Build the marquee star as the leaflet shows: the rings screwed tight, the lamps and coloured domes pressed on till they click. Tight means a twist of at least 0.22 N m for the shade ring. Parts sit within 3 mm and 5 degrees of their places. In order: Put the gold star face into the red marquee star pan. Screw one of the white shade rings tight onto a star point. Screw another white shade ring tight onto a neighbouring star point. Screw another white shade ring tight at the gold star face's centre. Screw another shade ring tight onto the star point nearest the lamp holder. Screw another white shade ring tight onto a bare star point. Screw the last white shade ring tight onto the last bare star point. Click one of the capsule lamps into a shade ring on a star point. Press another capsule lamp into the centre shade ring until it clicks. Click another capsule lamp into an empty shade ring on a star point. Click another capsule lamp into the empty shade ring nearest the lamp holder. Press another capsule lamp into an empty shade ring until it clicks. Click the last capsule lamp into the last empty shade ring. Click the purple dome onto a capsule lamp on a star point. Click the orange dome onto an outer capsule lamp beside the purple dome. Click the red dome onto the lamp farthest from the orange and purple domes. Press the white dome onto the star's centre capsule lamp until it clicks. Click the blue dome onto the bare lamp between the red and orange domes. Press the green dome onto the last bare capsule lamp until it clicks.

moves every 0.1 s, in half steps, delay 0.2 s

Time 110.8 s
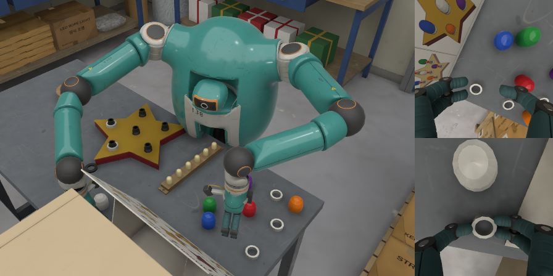C542 R412737419500600500591500458032t500474629i512523630m488524630e401669492 L518715404500600500526500597048t500533629i512468631m488468630e587647433

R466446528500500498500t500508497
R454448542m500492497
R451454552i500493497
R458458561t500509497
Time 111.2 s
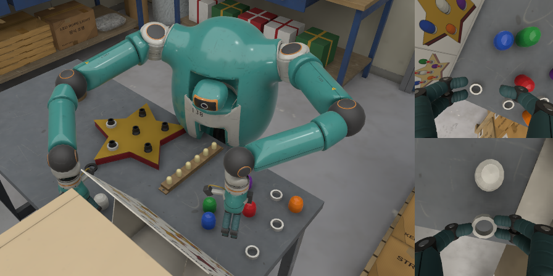C542 R408727422500600500591500458032t500474629i512523631m488524630e396664496 L518715404500600500526500597048t500533629i512468631m488468630e587647433

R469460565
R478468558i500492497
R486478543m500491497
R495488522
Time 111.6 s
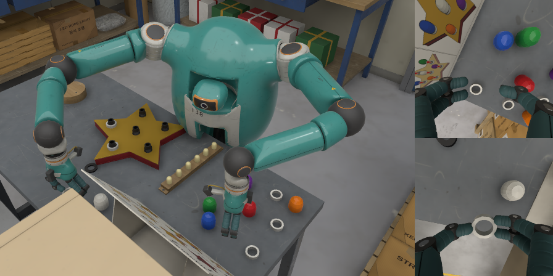C542 R399718435500600500591500458032t500474629i512523631m488524630e387658508 L518715404500600500526500597048t500533629i512468631m488468630e587647433

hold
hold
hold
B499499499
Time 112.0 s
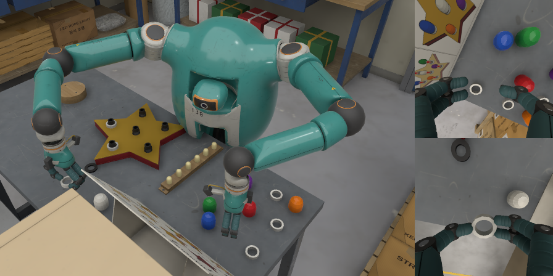C542 R397715441500600500591500458032t500474629i512523631m488523630e384656514 L518715404500600500526500597048t500533629i512468631m488468630e587647433

B494497491
B486494477
B476490461
B466487448
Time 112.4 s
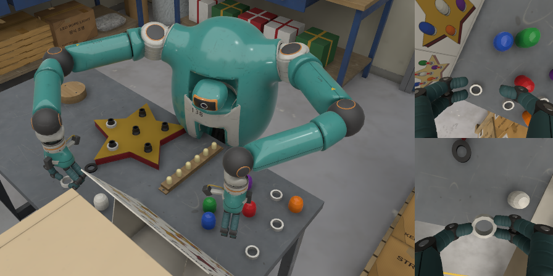C542 R397715442500600500590500457032t500474629i512523631m488523631e384656516 L517715404500600500527500596048t500533629i512468631m488468630e586647433

B460485438
B456484432
B456484430
B458485433
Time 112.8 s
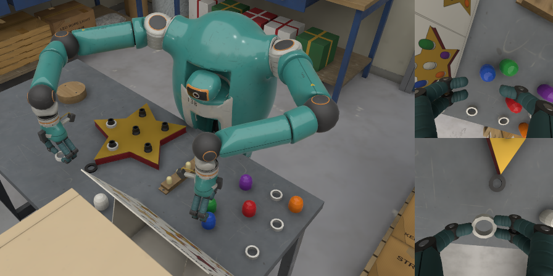C542 R383715475501600500583500444032t500474629i512523631m488523631e381656549 L497715420500600500541500591048t500533629i512468631m488468630e569647438

B463486441
B470488452
B479492466
B489496483
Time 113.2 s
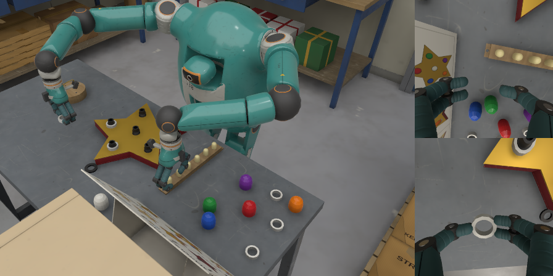C542 R373715523501600500571499429032t500474629i512523631m488523631e386656595 L474714446500600500558500582048t500533629i512468631m488468630e548647449

hold
hold
hold
hold
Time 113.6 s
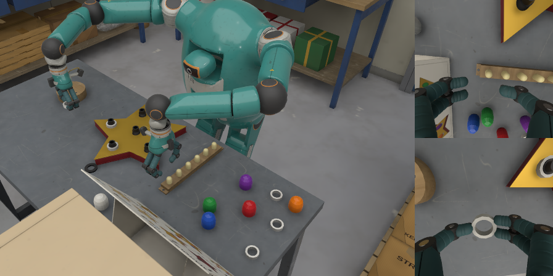C542 R373715538500600500566499425032t500474629i512523631m488523631e390656610 L468714455500600500563500578048t500533629i512468631m488468630e542647454

hold
hold
hold
R502500498500496500500
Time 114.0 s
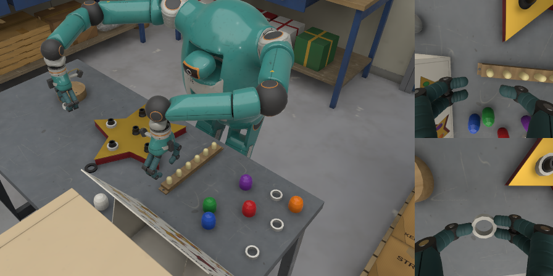C542 R372715537500600500566500425032t500474629i512523631m488523631e390656609 L468714454500600500563500578048t500533629i512468631m488468630e543647453

R521500495500474500500
R542500487500448500500
R563502480500422500500
R578504474500402500500
